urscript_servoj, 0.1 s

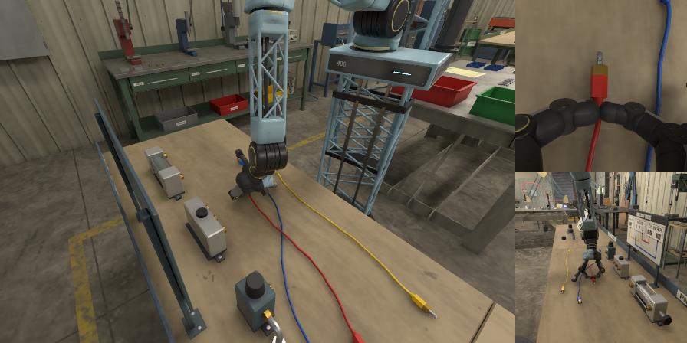R joints 11 67 14 103 113 -48 71, 616 -130 870, -20 -49 -85, -97 23 9, 0, tips 0 -13 158, 30 101 174, 0 7 161, -30 108 170. Torso joints 738. Base. Camera 1070 328 1439, -60 -53 -60, -66 75 -1
servoj([0.1910, 1.1625, 0.2447, 1.7913, 1.9695, -0.8363, 1.2309])
rq_move(255)
set_thumb([0.000, -0.013, 0.158])
set_index([0.030, 0.101, 0.174])
set_middle([0.000, 0.007, 0.161])
set_ring([-0.030, 0.108, 0.170])
set_torso([0.738])
set_base([0.000, 0.000, 0.0000])

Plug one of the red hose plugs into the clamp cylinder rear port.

servoj([0.1876, 1.1441, 0.2434, 1.8054, 1.9670, -0.8375, 1.2391])
set_thumb([0.000, 0.012, 0.139])
set_index([0.030, 0.099, 0.175])
set_middle([0.000, -0.030, 0.127])
set_base([0.000, 0.000, -0.0002])
